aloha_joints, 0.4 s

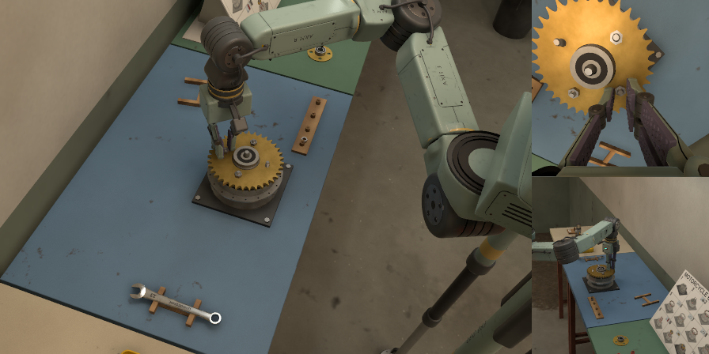R joints 57 107 -81 110 -71 92 -84, 676 9 107, 0 0 -100, 65 76 0, 16. Torso joints 618. Base. Camera 337 621 903, 23 -57 -79, -89 -46 8
[0.987, 1.870, -1.416, 1.921, -1.237, 1.612, -1.467, 0.13, 0.618, 0.000, 0.000, 0.000]

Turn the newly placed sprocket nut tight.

[0.962, 1.793, -1.366, 1.916, -1.293, 1.686, -2.128, 0.23, 0.618, 0.000, 0.000, 0.000]
